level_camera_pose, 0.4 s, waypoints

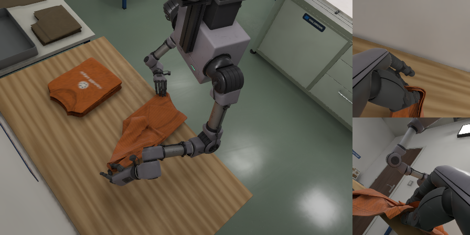R 142 1347 1019, 16 50 -85, 9 -87 -49, 0, tips 15 36 126, 21 50 125, 5 52 127, -11 48 122, -28 48 109. L -104 1194 470, -54 53 65, 59 -32 74, 13, tips 17 -45 123, 25 -94 128, 5 -51 127, -13 -69 122, -37 -90 109. Base. Camera 1362, 14 84 53, 99 -16 0
R535837505516550415509413451000t500500500i500500500m500500500r500500500l500500500 L474799367446553565559468574013t500500500i500500500m500500500r500500500l500500500 B500500500

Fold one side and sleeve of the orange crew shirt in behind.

Rt504535484i499482492m500488493r501499500 L471802366447554565556465575000t499493497i501498500m500508496
